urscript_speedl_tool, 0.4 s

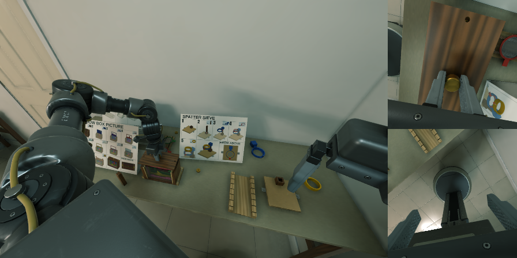R 210 213 83, 0 100 0, 81 0 -58, 110. L -188 606 488, 0 100 0, 19 0 98, 23. Base. Head 36 40. Camera 781, 0 65 76, 100 0 0

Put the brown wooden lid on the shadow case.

speedl(in_tool([0.000, 0.000, 0.000, 0.00, 0.00, 0.00]), a=5) # right
rq_move(0) # right
speedl(in_tool([0.002, -0.001, 0.035, 0.00, 0.00, 0.00]), a=5) # left
rq_move(255) # left
set_base([0.000, 0.000, 0.000])
set_head([0.00, 0.00])
